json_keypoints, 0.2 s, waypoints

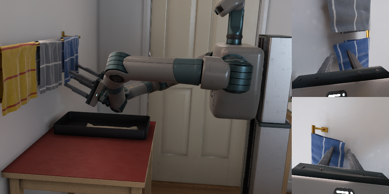R 799 -224 267, 91 0 41, 41 0 -91, 55. L 788 -76 256, 91 0 42, -42 0 91, 55. Base. Camera 275 1408 539, 10 -97 -23, -99 -11 3
{"right": {"points": [689.5, -223.1, 217.0, 783.3, -223.6, 300.8, 814.4, -223.5, 232.4]}, "left": {"points": [679.1, -76.3, 206.6, 772.6, -76.4, 290.7, 803.9, -76.5, 222.1]}, "base": [0.0, 0.0, 0.000]}

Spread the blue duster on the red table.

{"right": {"points": [702.2, -223.2, 220.2, 796.0, -223.6, 303.9, 827.0, -223.5, 235.5]}, "left": {"points": [691.4, -75.8, 209.9, 784.8, -76.3, 294.2, 816.2, -76.1, 225.7]}, "base": [0.0, 0.6, 0.000]}
